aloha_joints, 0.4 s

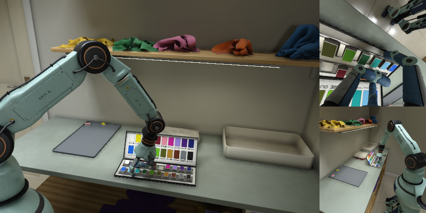R joints 48 45 97 20 47 -157, 332 -331 841, -1 26 -97, -5 97 26, 51, tips 0 28 102, 32 18 146, -31 17 145. Torso joints 289. Base. Camera -494 -592 1476, 91 20 -36, 22 -98 2
[0.835, 0.780, 1.697, 0.358, 0.816, -2.741, 0.36, 0.000, 0.028, 0.102, 0.032, 0.018, 0.146, -0.031, 0.017, 0.145, 0.289, 0.000, 0.000, 0.000]

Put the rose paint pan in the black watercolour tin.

[0.836, 0.780, 1.697, 0.357, 0.816, -2.741, 0.33, 0.000, 0.028, 0.102, 0.029, 0.016, 0.146, -0.028, 0.016, 0.147, 0.289, 0.000, 0.000, 0.000]
